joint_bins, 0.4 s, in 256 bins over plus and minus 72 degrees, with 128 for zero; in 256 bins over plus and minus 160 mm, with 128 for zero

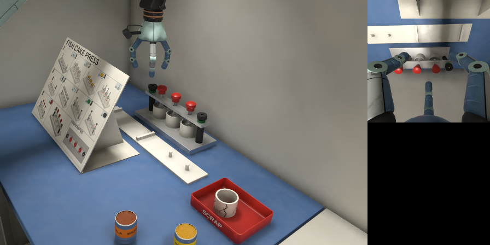R joints -5 36 65 -1 73 -53, 597 54 229, -1 0 -100, 52 86 0, 89, tips 0 -53 146, 46 26 146, -45 26 147. Torso joints 295. Base. Camera -19 -799 595, 60 65 -47, 76 -64 9

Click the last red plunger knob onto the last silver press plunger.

128 127 129 129 128 128 160 128 128 128 128 128 128 128 128 128 128 128 128 128
